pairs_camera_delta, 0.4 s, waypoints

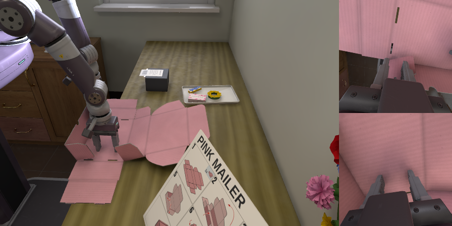R -222 122 862, 1 82 57, 100 3 -6, 55. L -289 -18 969, 1 82 57, -3 57 -82, 30. Base. Camera 1383, -1 -82 -57

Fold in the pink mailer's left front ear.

R: position x=-1 y=+11 z=+7 rotation rx=-0.1 ry=+0.2 rz=-0.4 grip=-1 | L: position x=-14 y=-4 z=-27 rotation rx=-6.4 ry=-2.3 rz=-3.5 grip=+1 | base forward=+0 left=+0 turn_left=+0.0
